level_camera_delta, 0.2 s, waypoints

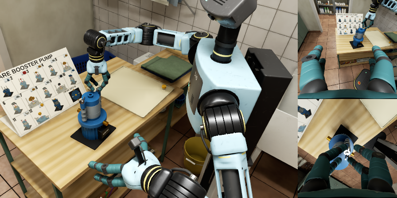R -176 635 874, 0 100 1, 99 0 15, 14, tips 20 -8 131, 19 23 131, -19 8 131, -19 -23 131. L -36 487 378, -56 43 71, 76 -8 65, 112, tips 19 66 131, 19 -66 131, -19 -66 131, -19 66 131. Base. Camera 1670, 5 62 78, 100 -8 0

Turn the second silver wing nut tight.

R500490500500428499499t499500500i500500499m500499499r500500499 L500500500500500500500 B500500500
